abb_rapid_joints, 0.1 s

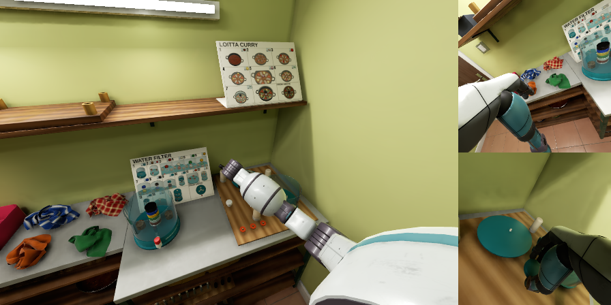R joints 32 36 -17 91 -2 -105 88, 660 -532 80, 1 -7 -100, 9 -99 7, 41, tips 22 22 153, 33 83 154, 9 84 155. L joints 22 64 -8 129 50 -81 38, 550 372 287, 0 0 -100, -100 0 0, 119, tips 21 13 152, 30 -130 154, 6 -130 154. Torso joints 558. Base. Head -33 31. Camera 118 -49 762, 72 -47 -52, -55 -84 0
T_ROB_R: MoveAbsJ [32.1,36.3,-16.8,90.6,-1.8,-105.0,88.2], vmax, fine, tool0;
T_ROB_R: g_MoveTo 41.0;
T_ROB_R: Set_thumb [21.7,22.3,153.5];
T_ROB_R: Set_index [33.3,83.3,154.3];
T_ROB_R: Set_middle [8.7,84.0,155.1];
T_ROB_L: MoveAbsJ [21.7,63.8,-7.9,128.9,49.5,-81.0,38.3], vmax, fine, tool0;
T_ROB_L: g_MoveTo 119.0;
T_ROB_L: Set_thumb [21.4,13.5,151.9];
T_ROB_L: Set_index [29.9,-129.6,153.6];
T_ROB_L: Set_middle [5.7,-130.1,154.5];
Set_torso [557.9];
Set_base [0.0,0.0,0.0];
Set_head [-33.1,31.1];

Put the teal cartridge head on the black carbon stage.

T_ROB_R: MoveAbsJ [34.3,36.9,-18.3,95.4,-0.3,-108.7,85.2], vmax, fine, tool0;
T_ROB_R: g_MoveTo 26.2;
T_ROB_R: Set_thumb [22.4,34.9,151.8];
T_ROB_R: Set_index [32.9,78.7,153.5];
T_ROB_R: Set_middle [8.4,77.2,153.2];
T_ROB_L: MoveAbsJ [21.7,63.8,-7.9,128.8,49.5,-81.0,38.2], vmax, fine, tool0;
Set_base [-0.1,0.0,0.0];
